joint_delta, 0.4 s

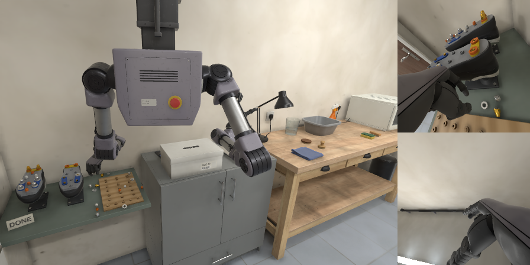R joints -46 18 140 42 64 -153, 237 -423 567, 2 -73 68, 82 40 41, 96, tips 15 -12 123, 26 105 124, 5 106 125, -16 106 122, -40 102 103. L joints 11 5 69 -19 -108 138, 363 403 117, 0 1 -100, 78 -62 0, 6, tips 15 -32 124, 22 -62 125, 5 -44 74, -11 -40 66, -27 -38 60. Torso joints 658. Base. Camera -862 -35 813, 93 -12 -34, -12 -99 3

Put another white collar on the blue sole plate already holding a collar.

L561506289548616609501t500500500i500500500m500500500r500500500l500500500 B500500500
